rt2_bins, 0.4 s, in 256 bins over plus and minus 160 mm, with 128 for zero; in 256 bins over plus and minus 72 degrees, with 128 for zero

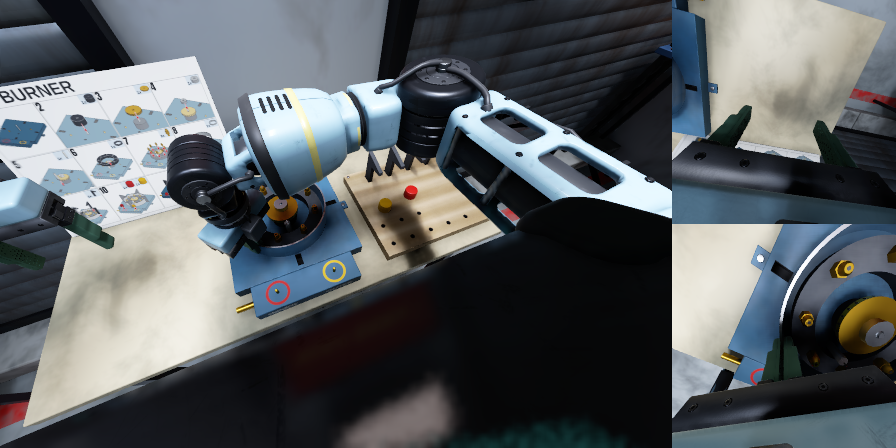R 436 49 42, 0 -3 -100, 69 -72 2, 2. L 479 303 137, 0 0 -100, 1 100 0, 87. Base. Head -22 58. Camera 184 -26 454, 49 -20 -85, -37 -93 0

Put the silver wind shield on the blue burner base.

0 128 126 127 128 128 131 255 128 128 128 128 128 128 54 128 128 128 128 128
